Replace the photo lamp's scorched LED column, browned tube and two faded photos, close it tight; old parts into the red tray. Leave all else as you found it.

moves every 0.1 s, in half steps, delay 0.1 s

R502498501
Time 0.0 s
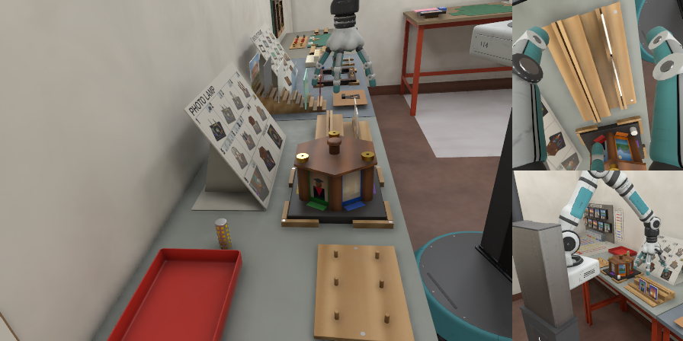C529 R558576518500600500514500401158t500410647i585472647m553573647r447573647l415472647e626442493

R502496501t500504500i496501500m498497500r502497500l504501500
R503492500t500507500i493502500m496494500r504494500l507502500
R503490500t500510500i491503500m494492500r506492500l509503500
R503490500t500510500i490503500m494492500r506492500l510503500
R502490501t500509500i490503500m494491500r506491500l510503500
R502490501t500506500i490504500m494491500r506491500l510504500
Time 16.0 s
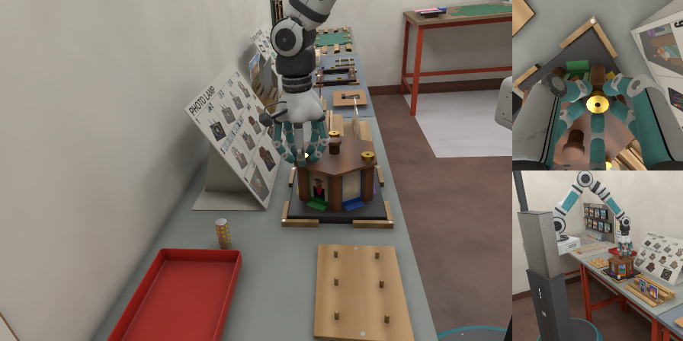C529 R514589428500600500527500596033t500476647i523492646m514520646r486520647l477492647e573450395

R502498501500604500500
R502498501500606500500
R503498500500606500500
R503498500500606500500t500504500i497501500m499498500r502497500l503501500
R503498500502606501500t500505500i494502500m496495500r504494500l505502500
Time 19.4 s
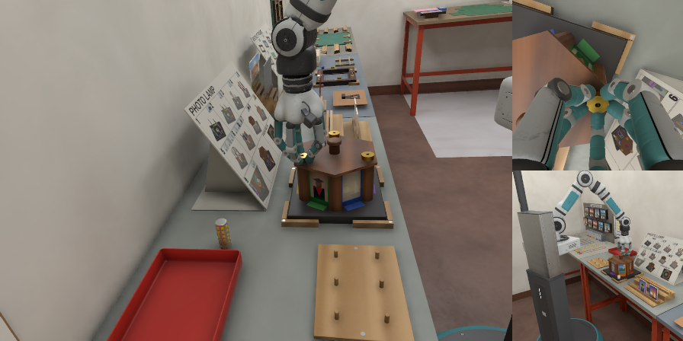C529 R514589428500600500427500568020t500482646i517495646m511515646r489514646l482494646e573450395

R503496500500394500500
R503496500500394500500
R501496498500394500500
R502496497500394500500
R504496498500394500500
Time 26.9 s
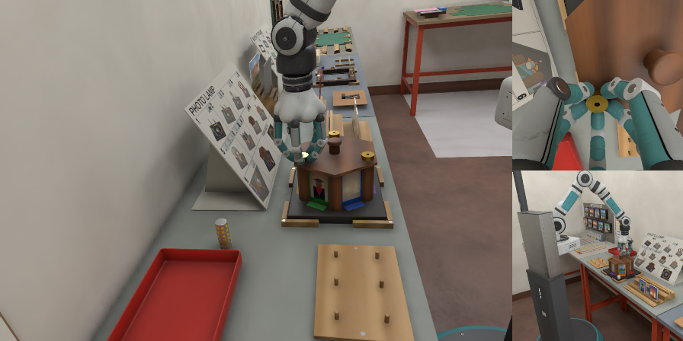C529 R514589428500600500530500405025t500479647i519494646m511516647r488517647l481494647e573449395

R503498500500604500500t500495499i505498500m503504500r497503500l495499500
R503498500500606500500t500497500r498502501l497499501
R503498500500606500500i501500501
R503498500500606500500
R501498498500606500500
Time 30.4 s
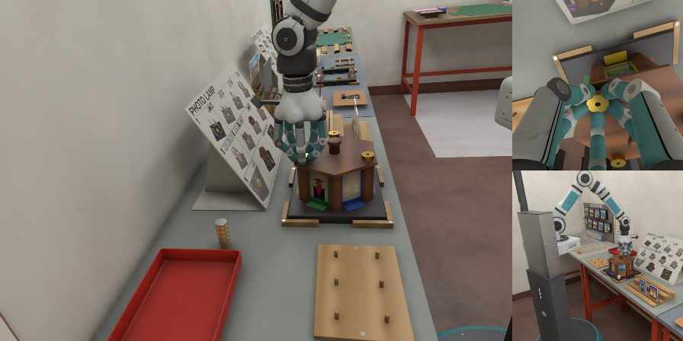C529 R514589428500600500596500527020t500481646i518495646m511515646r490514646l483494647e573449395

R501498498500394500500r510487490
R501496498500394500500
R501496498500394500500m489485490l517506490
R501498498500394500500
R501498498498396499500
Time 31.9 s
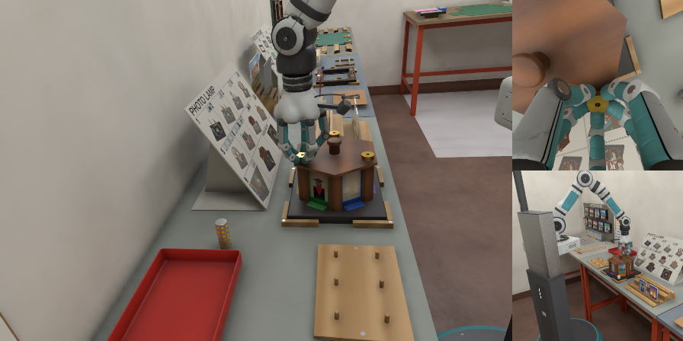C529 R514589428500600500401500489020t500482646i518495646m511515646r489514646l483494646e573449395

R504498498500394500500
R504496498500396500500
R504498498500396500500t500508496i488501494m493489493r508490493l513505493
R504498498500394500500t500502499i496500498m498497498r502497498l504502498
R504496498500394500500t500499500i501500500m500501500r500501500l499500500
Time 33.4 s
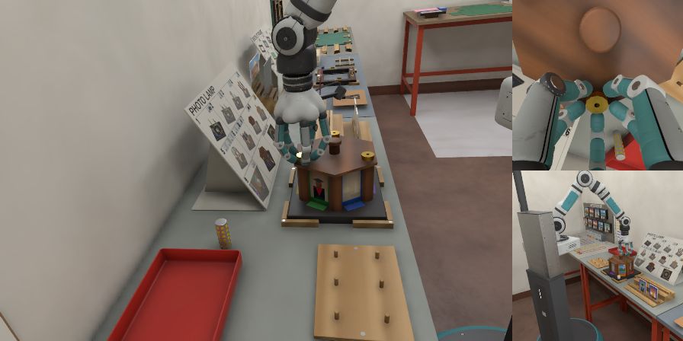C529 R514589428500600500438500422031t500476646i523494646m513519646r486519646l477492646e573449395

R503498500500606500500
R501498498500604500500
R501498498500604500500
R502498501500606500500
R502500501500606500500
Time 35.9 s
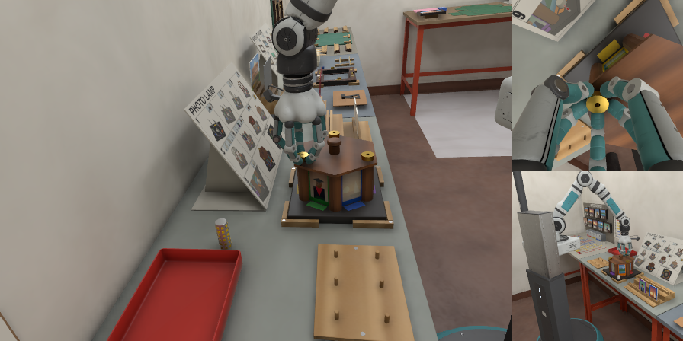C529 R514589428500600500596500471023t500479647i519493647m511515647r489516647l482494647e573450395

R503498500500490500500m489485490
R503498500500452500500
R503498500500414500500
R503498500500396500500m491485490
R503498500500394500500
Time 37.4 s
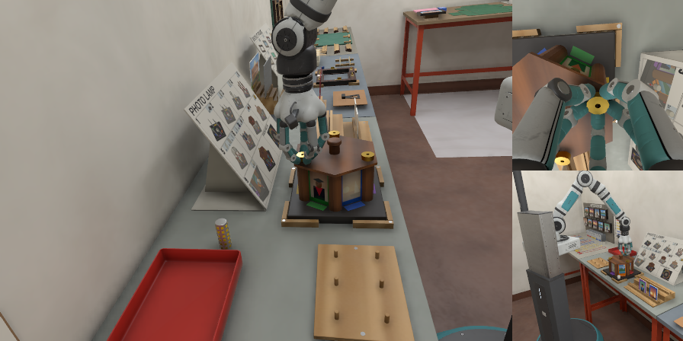C529 R514589428500600500455500589021t500482647i517494646m510515646r490515646l483495646e573450395

R503498500500394500500
R502498497500394500500
R502498497500394500500
R503498500500394500500
R503498500500396500500
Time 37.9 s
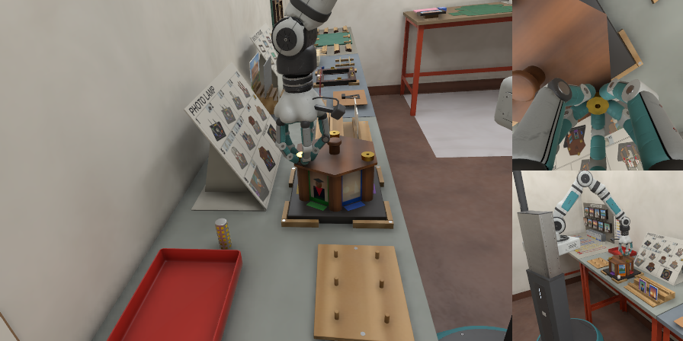C529 R514589428500600500401500511021t500482647i517494646m510515646r489515646l483495646e573449395

R503498500500396500500r510483489l517505490
R503498500500394500500
R504498498500394500500
R504498498500394500500
R504498498500394500500
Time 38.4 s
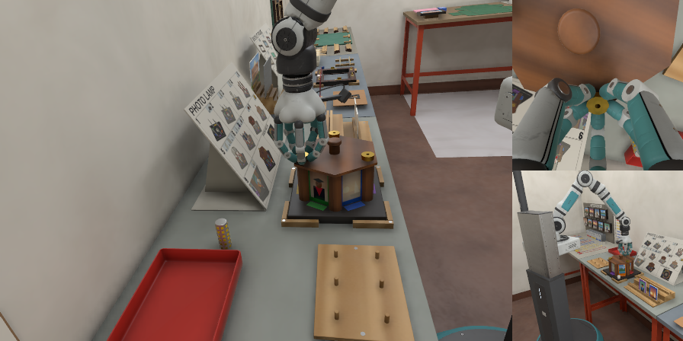C529 R514589428500600500436500423021t500482647i517494646m510515646r489515646l483495646e573450395

R504496498500394500500
R504496498500394500500
R501494498500394500500
R501494498500394500500
R503496500500396500500
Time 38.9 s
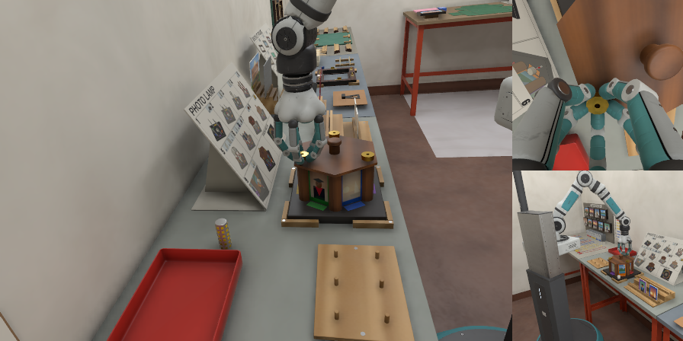C529 R514588428500600500530500405020t500481647i517494646m510515646r489515646l483495646e573449395

R503496500500426500500
hold
R501498498499494502500
hold
R503498500
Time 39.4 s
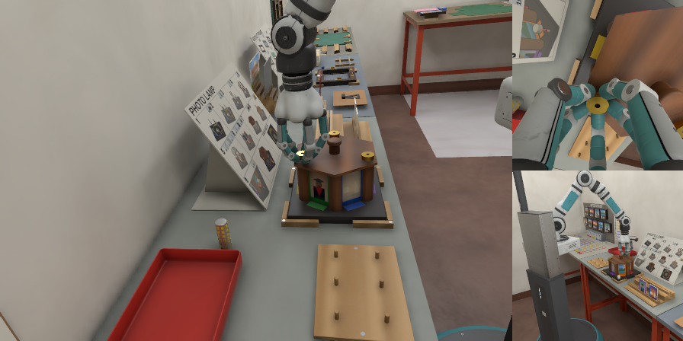C529 R514588428500600500575500433020t500481647i517494646m510515646r489515646l483495646e573449395

Ri484508490m492484491r509483489
R500486497500502500500
R496472495500506500500
R484472488500528500500
R466488479500556500500
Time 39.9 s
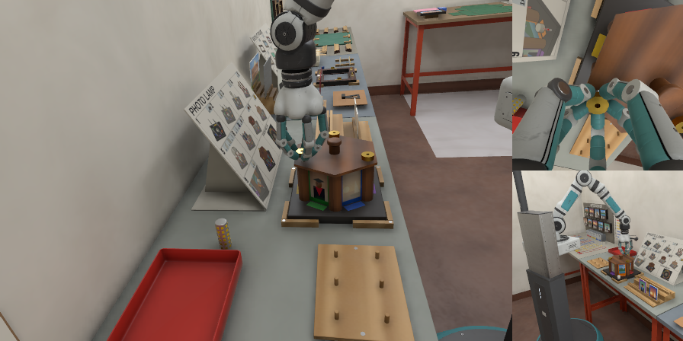C529 R514586427500600500573500432021t500481647i517494646m510515646r489515646l483495646e575448394

R456504475500576500500
R453512473500588500500
R456514472500592500500
R458516473500594500500
R458518473500594500500
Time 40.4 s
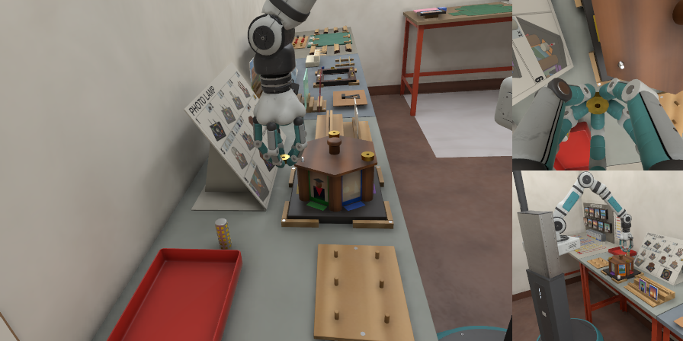C529 R502586421500600500512500401021t500481647i517494646m510515646r489515646l483495646e568452391

R458520473500594500500
R459524475499594502500
R464530478499594502500
R470536480500594500500
R473542482500594500500
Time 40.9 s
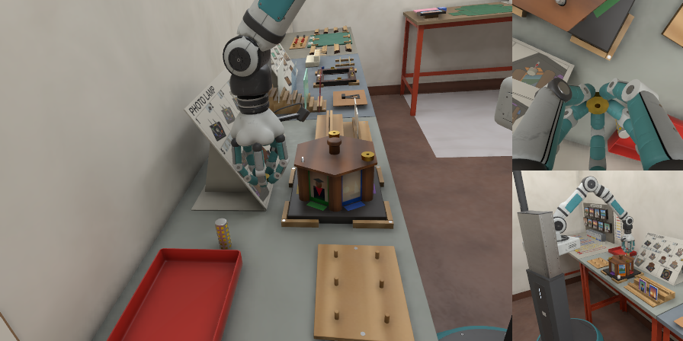C529 R491593414500600499431500428020t500481647i517494646m510515646r489515646l483495646e559459390

R476546485502594501500
R481548488502594501500
R489550492500594500500
R492552494499592502500
R495552496499572502500
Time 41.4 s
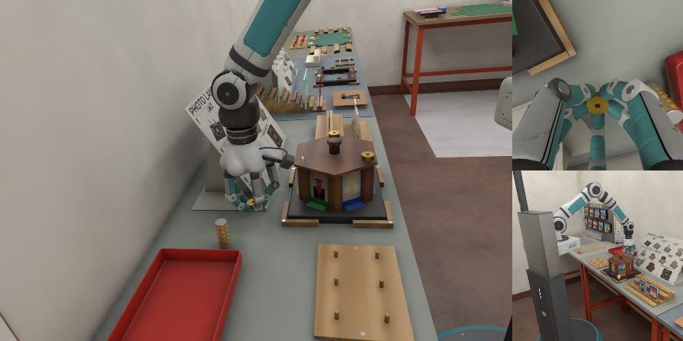C529 R484606410501600500400501508020t500481647i517494646m510515646r489515646l483495646e551469390

R498550499500544500500
R501540498500522500500
R501528498
R503514500
hold
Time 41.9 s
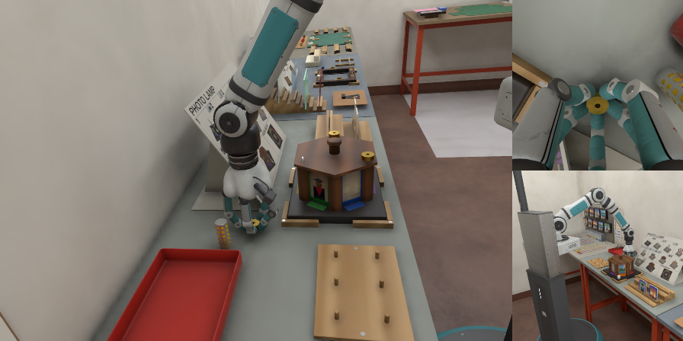C529 R483619410500600500411501545020t500481647i517494646m510515646r489515646l483495646e546478391

hold
Rt500509495i490505494m494490494r506488493l512503493
Rt500502499i497501499m499497499r501497499l503501499
Rt500499500i501500500m501500500r500501500l499500500
Rm501500500r500501500
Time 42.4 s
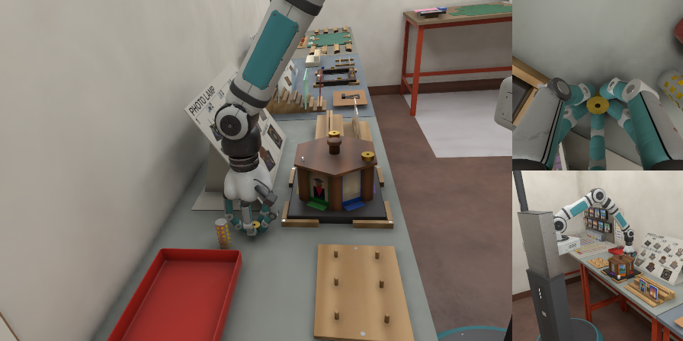C529 R483619410500600500411500545022t500481647i518494647m511515647r489516647l482494646e546478391

Rt500499500m501500500r500501500
Ri500500499m501501499r499500499l499500499
Rt500496499i503499499m502503499r497503499l497499499
Rt500493499i507498499m505506499r495506499l493497499
Rt500492499m504505500r496505500l494498500
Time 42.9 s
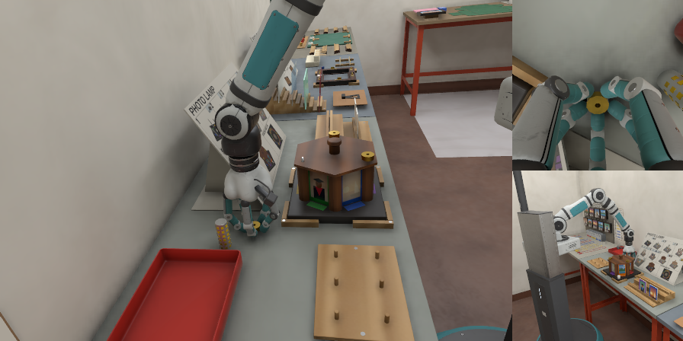C529 R483620410500600500411500545028t500478647i520493646m512517646r487518646l480494646e546478391

Rt500497500i504499501r498503501l496498501
Rm501501501
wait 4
Rr500499500
R500500500
hold
hold
R503478500500502500500i501500500r500501500
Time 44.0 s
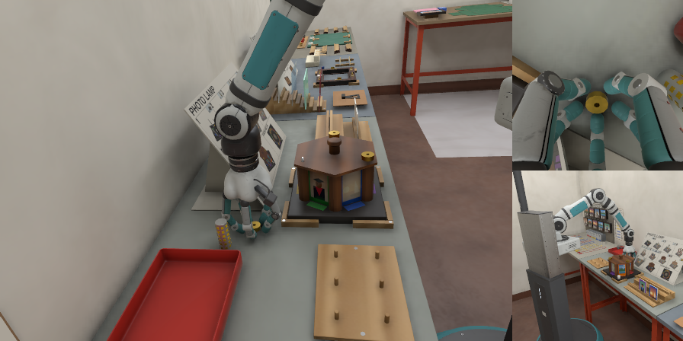C529 R483619410500600500411500545037t500473646i525491647m516521647r484521647l475491646e545478391

R503456500500506500500m500501500
R506434502500522500500
R512424501500544500500
R522422504500568500500
R531426505500582500500
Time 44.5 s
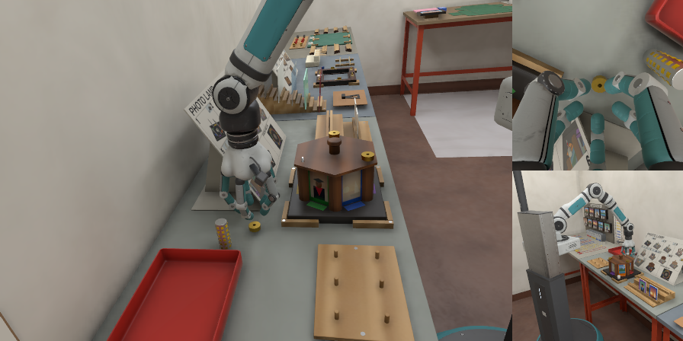C529 R485605410500600500424500565038t500473646i526491647m516522647r484522647l475491646e551469390

R544432508500588500500
R554440511501590498500
R565454513500590497500l499500500
R572464514500590500500
R575472513500590500500
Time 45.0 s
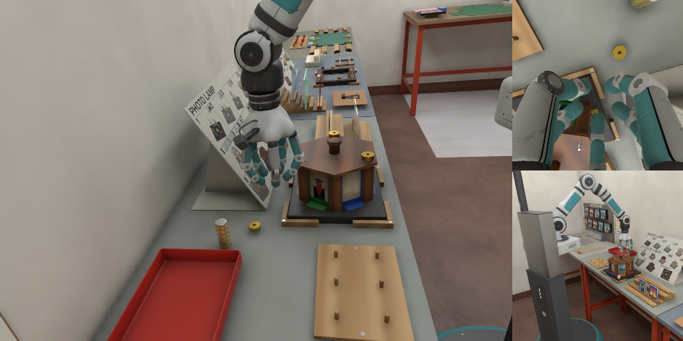C529 R499589413500600500497500600038t500473646i526491647m516522647r484522647l475491646e564454388

R578476513500590500500
R579478514500590500500
R578478516498590499500
R576478515500590497500
R578478513501590498500
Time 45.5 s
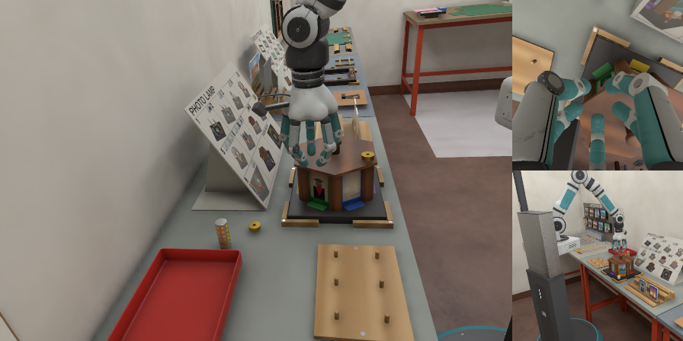C529 R520583416500600499574501568038t500473646i526491647m516522647r484522647l474491646e578444388

R578478513500590500500
R579478514500590500500
R579480514500588497500
R575480513500586497500
R559484511501570498500
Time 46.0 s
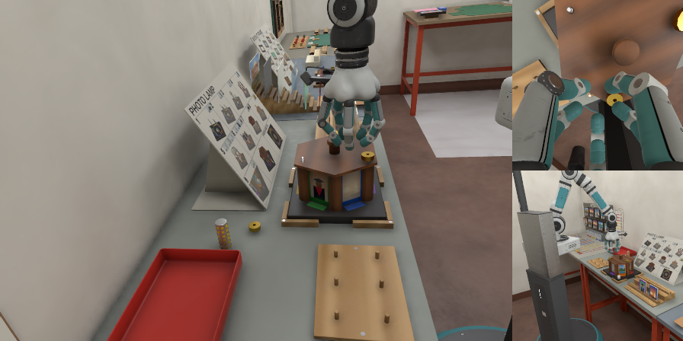C529 R541578420500600500599500490038t500473646i526491647m516522647r484522647l474491646e593437385

R541488508501548498500
R522494504500524500500
R507498500500508500500
hold
hold
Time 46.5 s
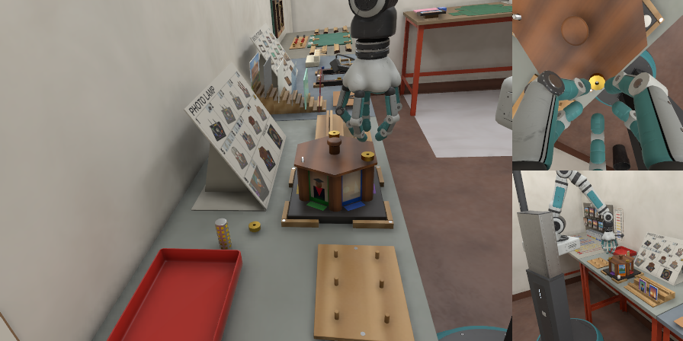C529 R548576421500600500592500460038t500473646i526491647m516522647r484522647l474491646e601434383

hold
hold
R500516500
R499536502
R499548502
R500552500t500501500i498501500m499498500r501499500l501501500
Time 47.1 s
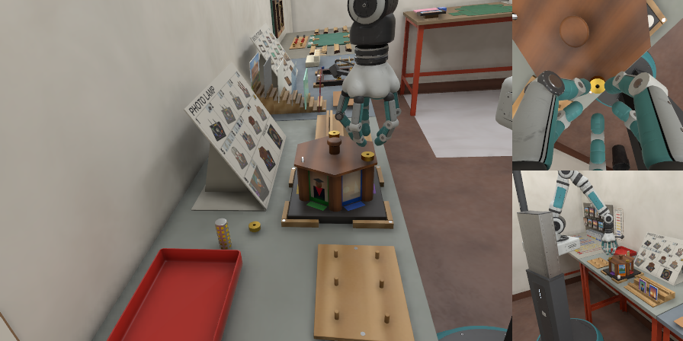C529 R548580421500600500592500460038t500473646i526491647m516522647r484522647l474491646e597436385

R500544500t500505500i495502500m497495500r503496500l504502500
R502528501t500508500i491503500m495493500r505493500l508503500
R503512500t500510500i489504500m494491500r507491500l510503500
R503502500500500500500t500504500i494502500m497495500r503495500l510503500
Rt500505500m499499499r500500499l505501500
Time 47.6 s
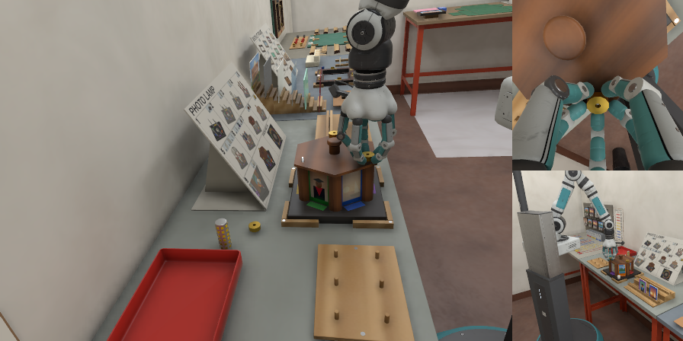C529 R548589421500600500592500460024t500481646i519494647m512516647r488517647l480494647e590439391

Rt500503498i494502496m496495496r504495496l504501497
R501500498500492500500t500508496i487505493m492489493r509489493l511503493
R501500498500456500500t500512493i481506488m488483489r513483489l517505489
R503498500500416500500t500513493i481506488m488483489r513483489l518506489
R502498501500398500500r513484489l517506490
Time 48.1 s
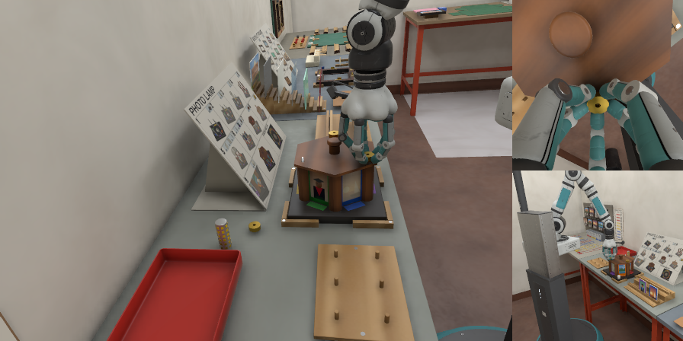C529 R548589421500600500596500473021t500482646i517494647m511515647r488515647l483494646e590439391

R500498500500394500500i482507489
R500498500500394500500
R502498501499394502500r514485489
R502498501499394502500
R502498501500396500500
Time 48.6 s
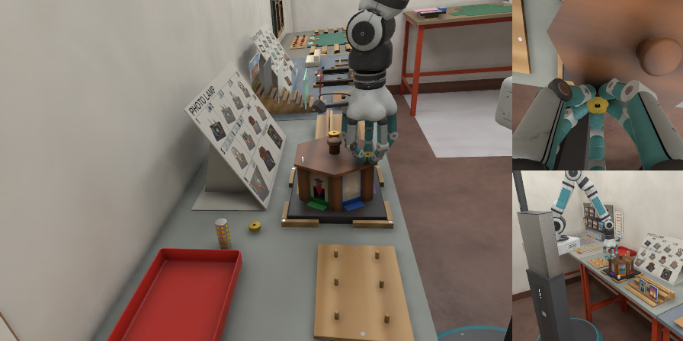C529 R548589421500600500576500565020t500483646i516494647m510514647r488515647l483495646e590439391

R502498501500394500500
R502498501500394500500
R502498501500394500500
R502498501500394500500m489485490r514486490
R502498501500394500500
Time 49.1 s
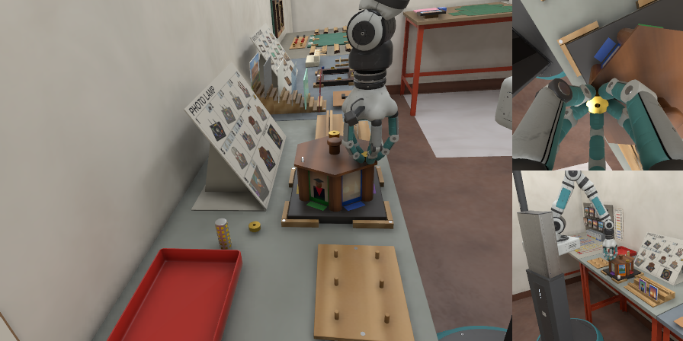C529 R548589421500600500487500599020t500483646i516494647m511514647r488515647l483494646e590439391

R500498503500396500500
R500498503500396500500
R499498502499394502500
R499498502499394502500i482509489m488485489
R499498502500394500500
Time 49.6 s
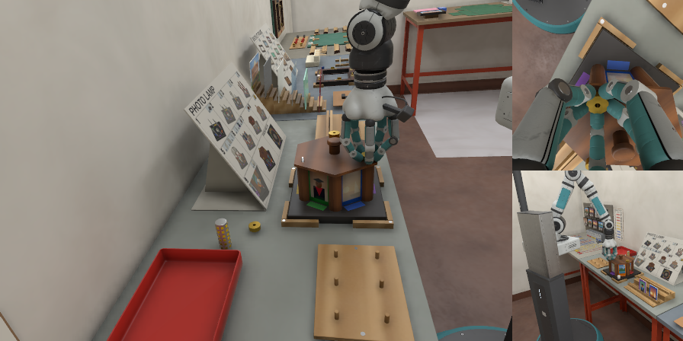C529 R548589421500600500410500543020t500483646i516493647m511514647r488515647l483495646e590439391

R499498502500394500500
R499498502500394500500
R499498502500394500500
R499498502500394500500
R500498500500394500500t500510494i485507491m490488492r511489492l514504492
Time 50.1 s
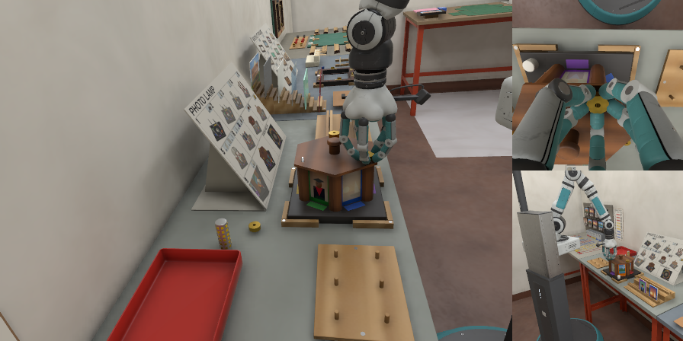C529 R548589421500600500415500448020t500483646i517494647m511514647r488515647l483495646e590439391

R500498500499394502500t500504498i494503497m496495497r504496497l505501497
R500498500499396502500t500499500i501500500m501500500r500501500l499500500
R500498500502396501500
R500500500502396501500t500499500m500500499r500501500
R500500500500456500500i500500499m500500499l499500500
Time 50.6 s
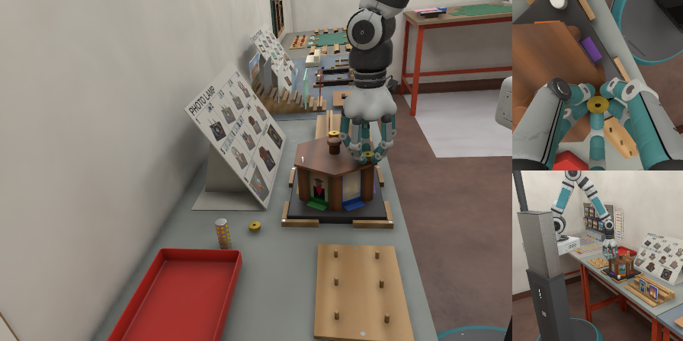C529 R548589421500600500496500400024t500481647i519494648m512516647r487516647l481494647e590439391

R500500500500542500500t500498500i502499500m501502500r499502500l497499500
R500500500500592500500t500495499i506498499m503504499r497504499l495498499
R501498498500606500500t500495500m503504499r498503499l496499500
R503498500500606500500t500497500m502503500
R503500500500606500500i501500500m500501500
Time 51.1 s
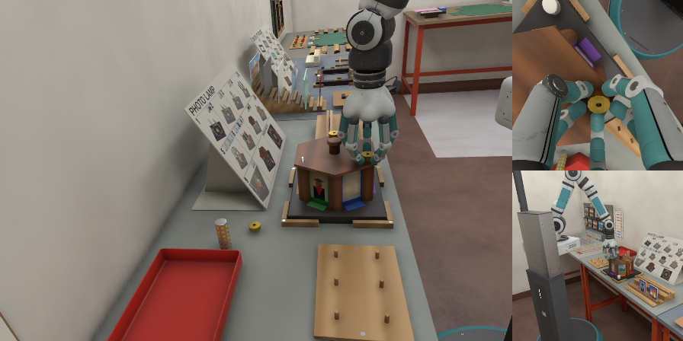C529 R548589421500600500465500406031t500476646i523492647m514519646r486519647l478493646e590439391

R502500501500606500500
R500498500500604500500i499501500
R500498500500604500500
R501498498500606500500
R503500500500606500500
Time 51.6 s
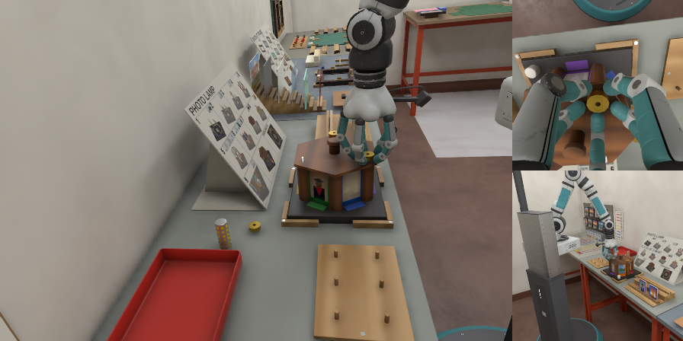C529 R548589421500600500403500478033t500475647i524492646m514520646r485520646l477493646e590439390

R502500501500606500500
R502500501500606500500
R500498500500606500500
R501498498500604500500
R501498498500604500500
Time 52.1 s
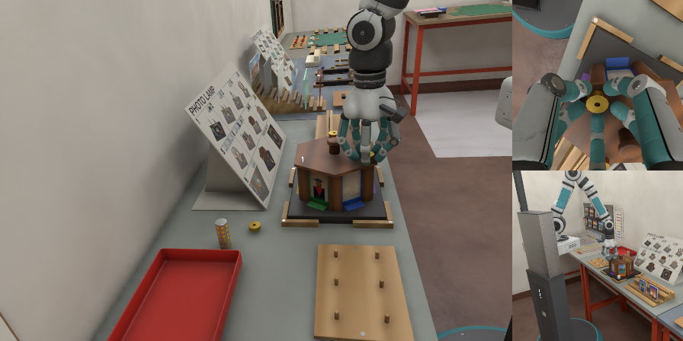C529 R548589421500600500429500570033t500475647i523492646m514520646r485520646l477493646e590439391

R503500500500606500500
R502500501500606500500
R502498501500606500500
R500498500500606500500
R500498500500604500500
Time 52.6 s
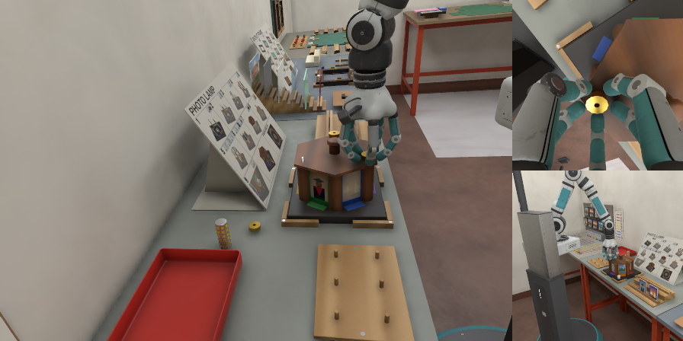C529 R548589421500600500520500598033t500475647i523492646m514520646r485520646l477493646e590439391

R501500498500604500500
R503500500500606500500
R503500500500606500500
R502498501501604498500
R500498500501604498500t500503500i497501500m499498500r502498500l503501500
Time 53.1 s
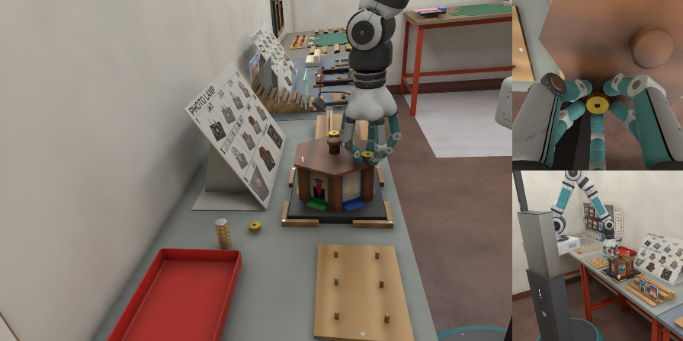C529 R548589421500600499593500537033t500475647i523493646m514520646r485520646l477493646e590439391

R500498500502606501500t500507500i494502500m496495500r504495500l506502500
R501500498502586501500t500510500i491503500m495492500r506492500l510503500
R503500500500544500500t500505500i495501500m497496500r503496500l505501500
Rt500500499i495502500m500500499r500500499l501500500
Rt500506497i494502496m495494496r504494496l507502496
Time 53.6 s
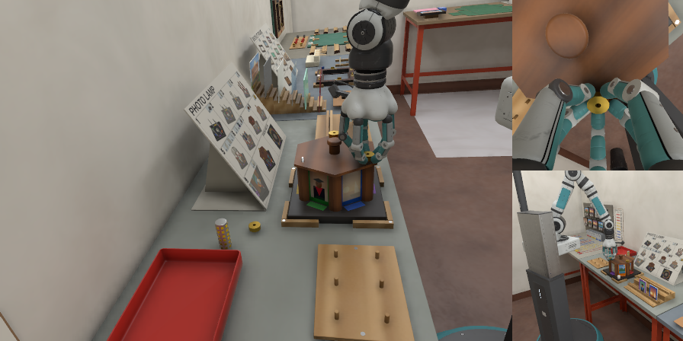C529 R548589421500600500592500461023t500481648i518494647m512516648r489516648l482495648e590439391

Rt500511494i488504492m491489492r508488492l514504492
R500498500500480500500t500515492i483506488m488484489r511483489l519506488
R500498500500438500500i483506490
R502498501500406500500i483505490
R503496500500396500500t500513493r511485490
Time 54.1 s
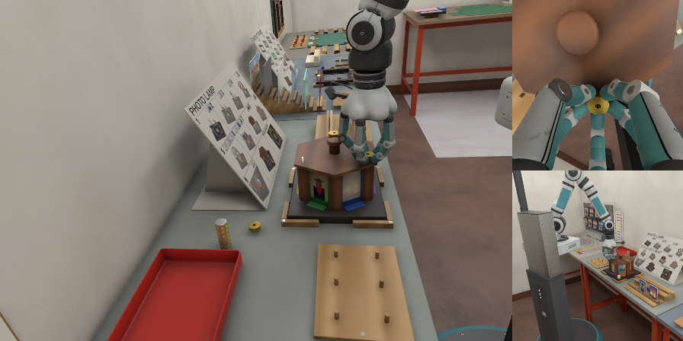C529 R548589421500600500598500480021t500483646i517496646m511516646r489515646l484494646e590439391

R502496501500396500500i483503490m490484490l517508489
R502498501499394502500
R502496501499394502500r512486490l517509489
R502496501500394500500
R502498501500394500500
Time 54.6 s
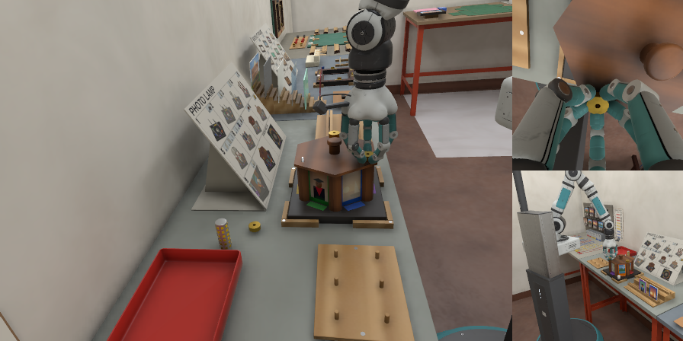C529 R548589421500600500571500571021t500482646i517495646m511516646r489515646l483493646e590439391

R502498501500394500500
R502496501499396502500l517510489
R500496503499396502500
R500498503500394500500
R500498503502394501500
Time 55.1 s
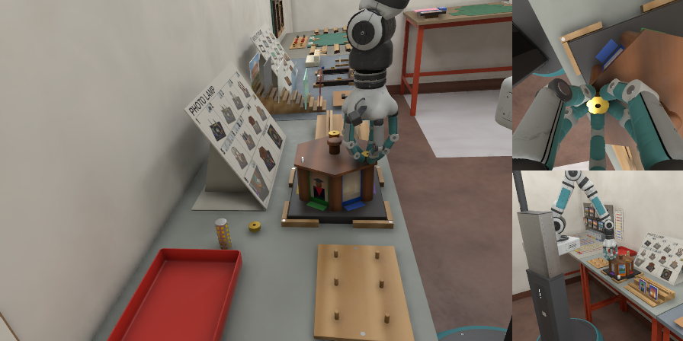C529 R548589421500600499480501598021t500482646i517495646m511516646r489515646l483494646e590439391

R499496502500394500500
R499496502500394500500
R499498502499394502500
R499498502499394502500
R499496502500394500500
